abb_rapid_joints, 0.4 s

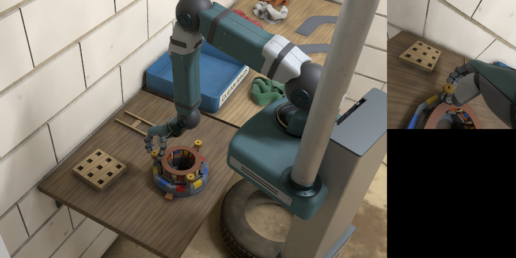R joints -11 70 116 -41 20, 494 107 102, -4 21 -98, 99 -10 -6, 30, tips 15 24 124, 24 69 125, 7 69 126. Torso joints 920. Base. Camera -300 812 1214, 48 -55 -68, -72 -70 5
MoveAbsJ [-10.5,69.9,116.0,-41.2,20.3], vmax, fine, tool0;
g_MoveTo 30.4;
Set_thumb [15.0,23.7,124.0];
Set_index [24.1,69.2,125.3];
Set_middle [6.6,69.2,125.6];
Set_torso [920.5];
Set_base [0.0,0.0,0.0];

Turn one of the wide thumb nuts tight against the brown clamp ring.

MoveAbsJ [-12.0,68.5,114.9,-37.0,-0.5], vmax, fine, tool0;
g_MoveTo 30.7;
Set_thumb [15.2,23.6,123.9];
Set_index [24.1,69.2,125.1];
Set_middle [6.5,69.1,125.6];
